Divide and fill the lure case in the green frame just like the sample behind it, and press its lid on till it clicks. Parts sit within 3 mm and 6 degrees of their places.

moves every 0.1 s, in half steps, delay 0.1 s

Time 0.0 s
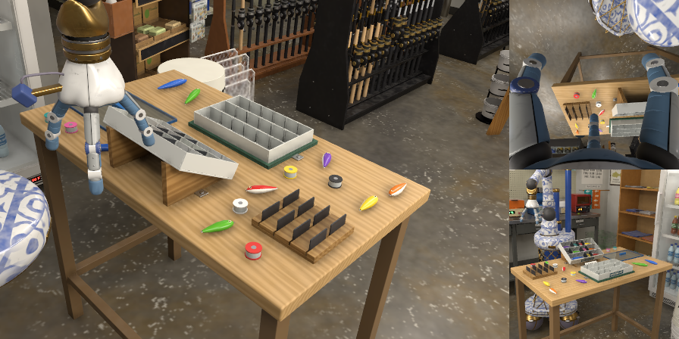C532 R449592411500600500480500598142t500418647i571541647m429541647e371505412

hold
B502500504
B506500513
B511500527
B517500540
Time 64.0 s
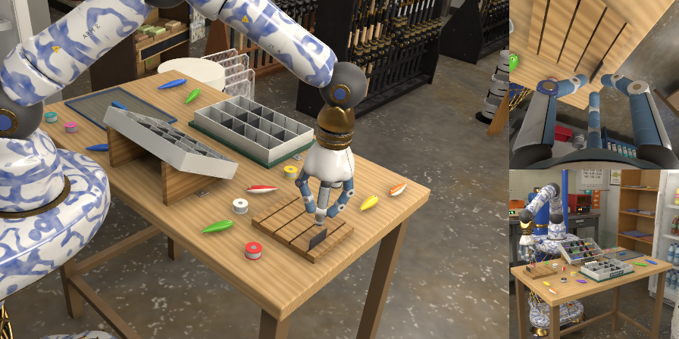C532 R540633436500600500574501433026t500479647i518510647m482511647e468537454

R500500500
hold
R500504500t500503500i497498500m502498500
R500522502t500506500i495497500m504497500
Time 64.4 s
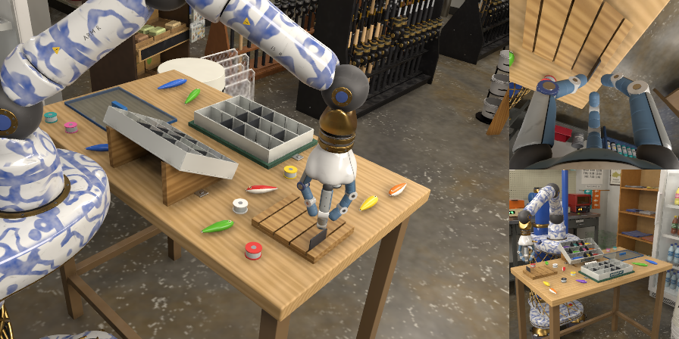C532 R540633436500600500574500433025t500480647i517510647m482510647e468537454

R500542502500502500500
R500546502t500506500i495497500m504498500
R500540502t500505500i495497500m504498500
R498530500t500505500i495497500m504498500
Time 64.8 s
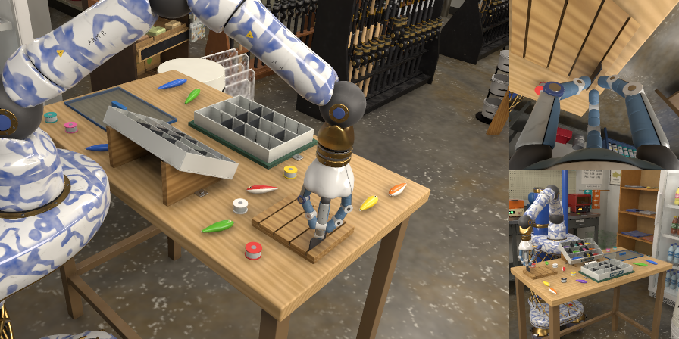C532 R540643437500600500574500432010t500488647i511506647m488507647e471540455

R500520500t500506500i495497500m505497500
Rt500506500i495497500m505497500
Rt500500499i500499499m505497499
R498502500m505496499
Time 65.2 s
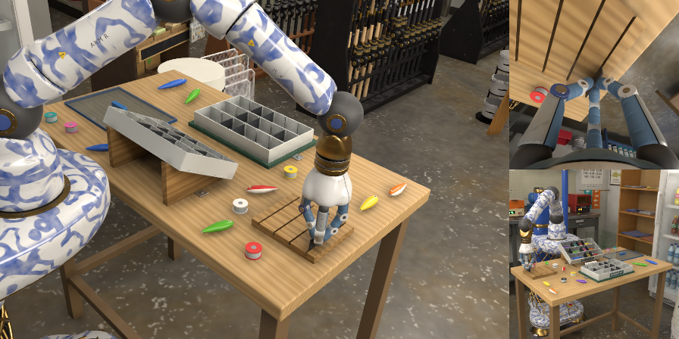C532 R540645437500600500574500432004t500490648i508506648m491506647e472541455

Rt500505498i496496498m503498498
R500500500t500510496i490494495m507495495
R500496500t500514494i485491492m511493492
R500478500t500514493i485490490m513491491
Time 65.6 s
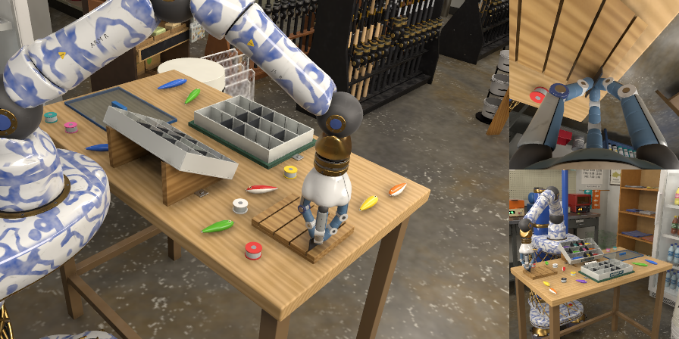C532 R540644437500600500574500432000t500492647i506505647m493505646e471541455

R499454504
R493432519
R484428544
R473448579
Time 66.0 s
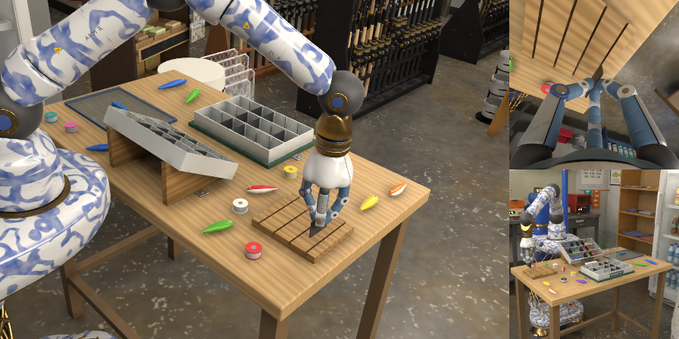C532 R538632441500600500574500432000t500492647i505505647m493505646e466535457

R465476608
R459494622500502502500
R459498624
R459500622
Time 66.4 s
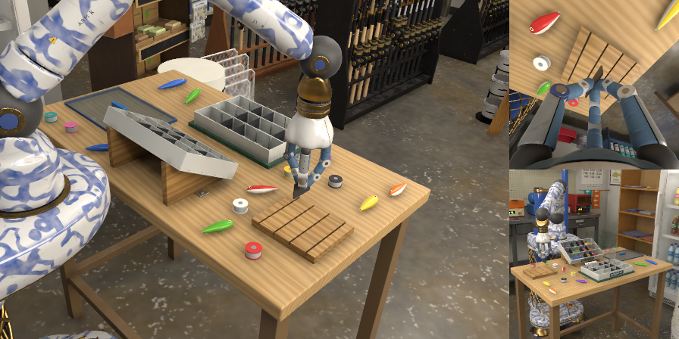C532 R530629465500600500573500432000t500492647i505505647m493505646e458530467

R459500624
R457500623
R459500624e468504554
R459500624500502500500
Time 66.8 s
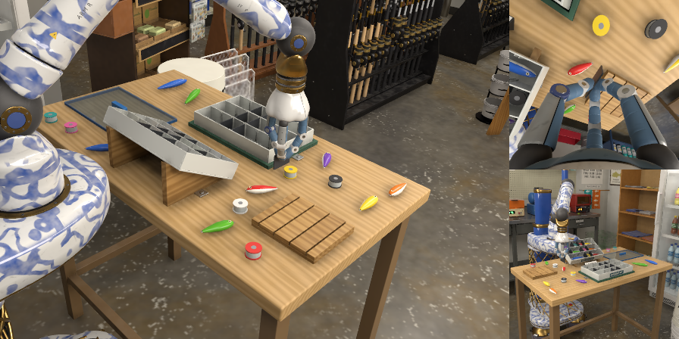C532 R522629492500600500573500432000t500492647i505505647m493505646e450530478

R459500622
R457500621
R459500620502500500500
R462500614
